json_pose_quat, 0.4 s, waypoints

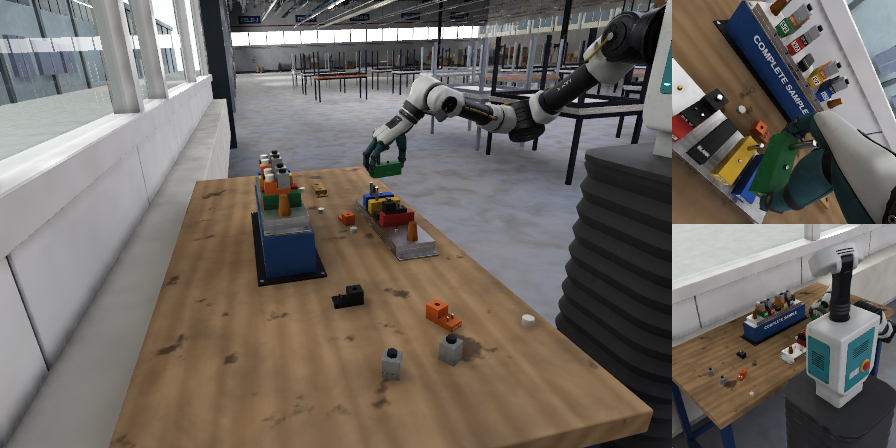R 469 -461 1040, 3 -24 -97, 99 15 -1, 80, tips 15 1 125, 23 96 126, 6 96 126, -10 42 56, -22 42 51. Base. Camera 843 622 1327, -19 -91 -37, -98 22 -4
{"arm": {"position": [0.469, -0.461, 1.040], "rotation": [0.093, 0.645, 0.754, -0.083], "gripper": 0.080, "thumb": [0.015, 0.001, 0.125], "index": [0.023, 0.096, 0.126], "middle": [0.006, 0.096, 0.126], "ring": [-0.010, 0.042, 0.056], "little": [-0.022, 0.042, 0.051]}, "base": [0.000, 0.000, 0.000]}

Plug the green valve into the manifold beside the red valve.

{"arm": {"position": [0.475, -0.355, 1.038], "rotation": [0.090, 0.681, 0.722, -0.086], "gripper": 0.065, "thumb": [0.018, 0.046, 0.120], "index": [0.022, 0.072, 0.128], "middle": [0.005, 0.073, 0.123]}}
